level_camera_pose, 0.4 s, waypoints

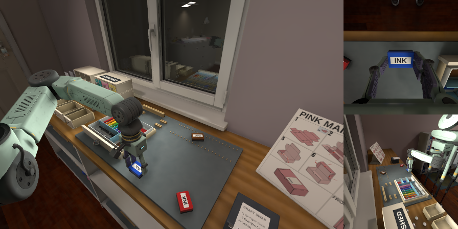R -131 487 399, 0 100 0, -79 0 61, 62. Base. Camera 563, 0 54 84, 100 0 0
R467622350500600500421500561062 B500500500

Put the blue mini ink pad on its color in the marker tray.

R464615361500600500400500502058
